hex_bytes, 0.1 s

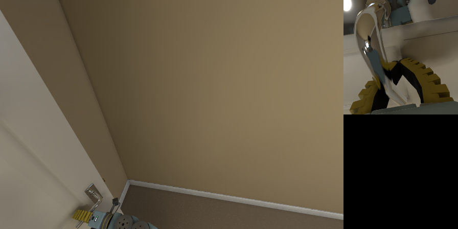R -400 689 204, -98 1 20, 3 99 10, 0. Base. Camera 1700, 0 61 79, 100 0 0

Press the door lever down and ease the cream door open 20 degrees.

7F17F17F77FF80281DFED800800800
